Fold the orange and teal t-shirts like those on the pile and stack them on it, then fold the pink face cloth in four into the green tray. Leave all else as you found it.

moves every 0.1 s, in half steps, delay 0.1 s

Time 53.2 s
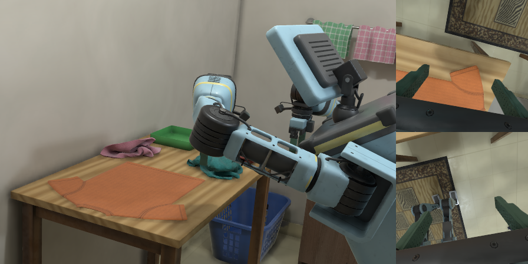C515 R597630682500600500539500592110e646605733 L523622622500600500460500408110e519580546

hold
R500494500 L500494500
R500482500e494496498 L500482500e496508504
R500466500e492486498 L500466500e496506508
R500456500e490476496 L500452500e500492508
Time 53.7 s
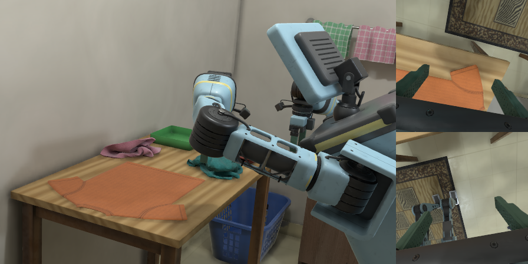C515 R596626682500600500539500592110e645603733 L523618622500600500459500409110e519580547

R502448500e488472496 L500448498500500502500e502482508
R500450500500500502500e492466496 L500448500e502472506
R500462500e498468496 L500462500e504474504
R500468500e498472496 L500470500e502478504
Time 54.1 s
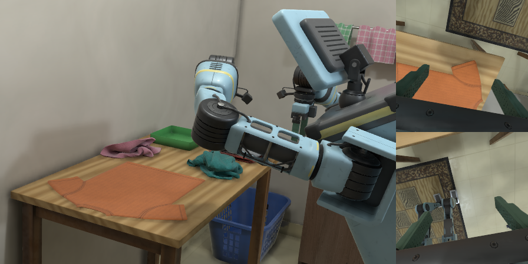C515 R597616682499600500539500592110e644597732 L523607622499600500459500409110e519575548

R500464500e500466496 L500466500e504476504
R500462500e502462496 L500462500e506472504
R500466500e504464496 L500466500e506474502
R500470500e506464496 L500470500e506476502
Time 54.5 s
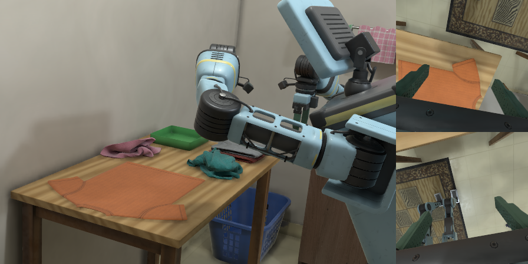C515 R597608682499600500539500592110e644589732 L523599622499600500459500409110e520569549

R500478500500500498500e508466496 L500480500500500498500e506482502
R500492500e506482496 L498496500e502498502
hold
L500506500
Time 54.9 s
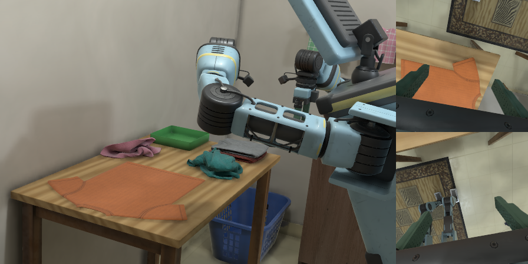C515 R597605682500600500539500592110e646585731 L523597622500600500459500409110e521568549

R500498502
hold
hold
R500500500 B506499500
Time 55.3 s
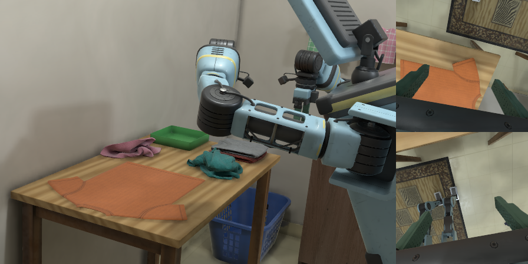C515 R597605682500600500539500592110e646585731 L523597622500600500459500409110e521568549

L500498500 B517496500
B530493500
B541491500
R494502504 B550489500
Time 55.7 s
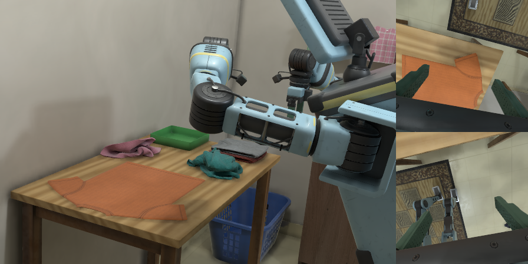C515 R587605689500600500539500592110e636585738 L514597629500600500459500409110e511568556

B557487500
B561486501
B563486501
B562486500
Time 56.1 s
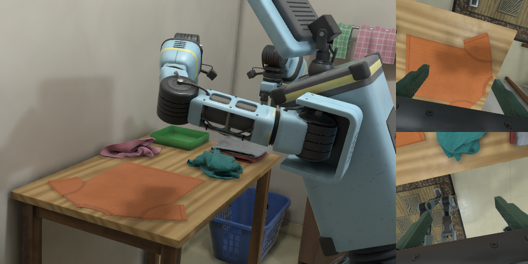C515 R565605705500600500539500592110e614585754 L492597645500600500460500409110e490568571

B558487500
B552489500
B544490500
B535492500
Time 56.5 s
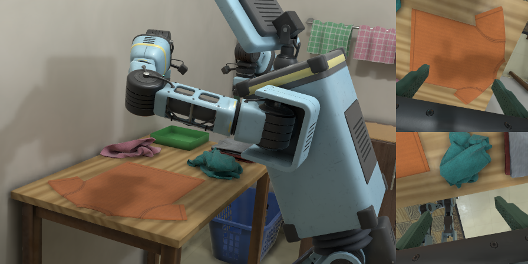C515 R546605719500600500539500592110e595585768 L472597659500600500459500409110e471568585

B523495500
B511498500
hold
hold
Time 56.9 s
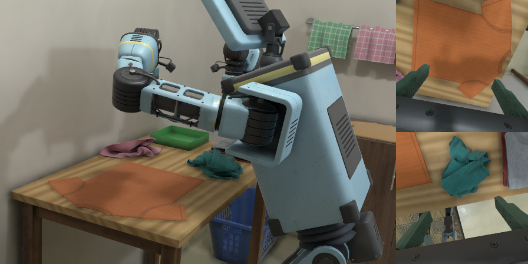C515 R540605723500600500539500592110e589585772 L467597663500600500460500409110e465568589

hold
hold
hold
hold
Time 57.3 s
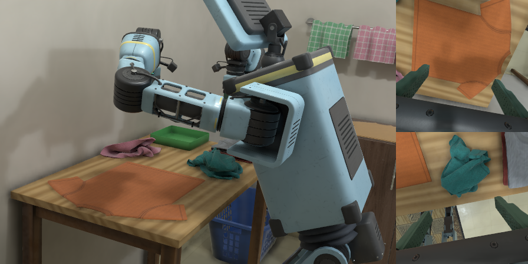C515 R541605722500600500539500592110e590585771 L467597663500600500459500409110e466568589

hold
R494512492500490500495e494498500 L508514490500486500495e500496484
R486522482500478500490e488496500 L516528480500470500490e496490468
R482526478500474500500e484494498 L518534472500466500500e494488462
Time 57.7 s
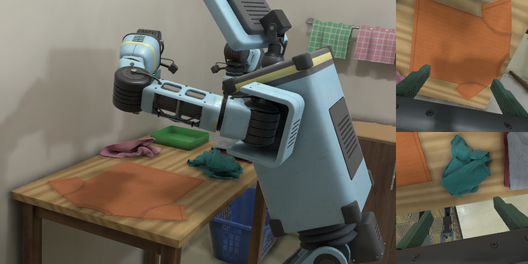C515 R539608721500600500532500595100e588585771 L469600661500600500470500405100e465567586

R482526478500474500495e482494498 L520534472500466500495e496488464
R484526478500476500500e482494498 L520534474500466500500e496496468
R484526480500476502495e484492498 L520534476500466500495
R482526480500474502500e482494498 L518534474500464500500
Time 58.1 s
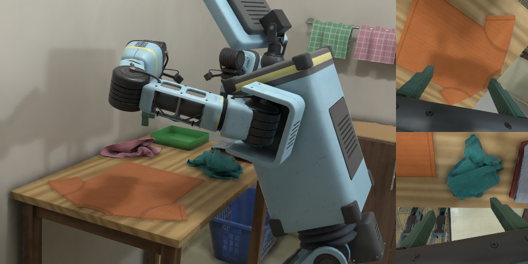C515 R536613716500600501513499599090e584583771 L473608655499600500495500400090e464566579

R484526480500474500495e480498498 L520534474500464498495
R484526480500476500500e478500496 L520532474500466498500
R482526480498476500495e476508494 L520534474500466500495
R482526480498474500500e472516492 L520534474500466500500
